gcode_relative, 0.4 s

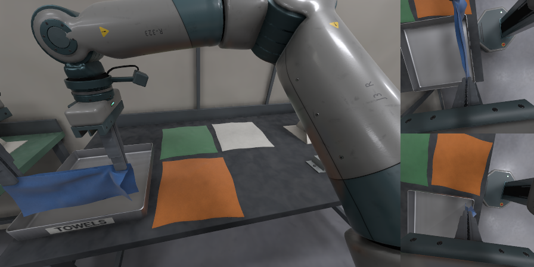R 446 121 195, -1 0 -100, -100 1 1, 2. L 448 347 194, 0 0 -100, -100 1 0, 4. Base. Head -11 32. Camera 142 -15 449, 83 -17 -52, -20 -98 0

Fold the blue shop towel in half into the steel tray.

T1 G91 G1 X-2.8 Y13.5 Z-24.8 A0.0 B0.0 C0.0 S0.1
T2 G91 G1 X-1.8 Y13.2 Z-24.8 A0.0 B0.0 C0.0 S0.6
